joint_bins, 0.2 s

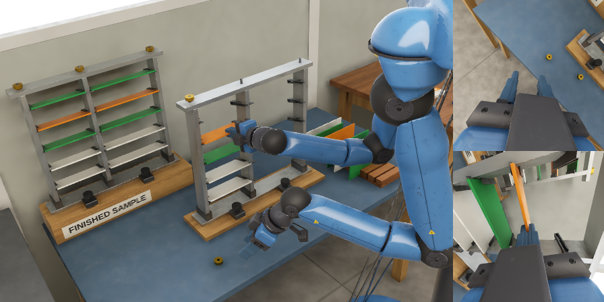R joints -32 8 101 -65 -69 -27, 608 -110 340, 84 -47 -26, 22 -13 97, 4. L joints 3 -24 129 0 -69 5, 413 232 205, 59 3 -81, 12 -99 6, 42. Torso joints 679. Base. Camera 19 1063 1074, 39 -76 -52, -90 -42 -7

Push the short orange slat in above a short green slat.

130 129 127 129 130 128 0 128 128 128 128 128 128 113 128 128 128 128
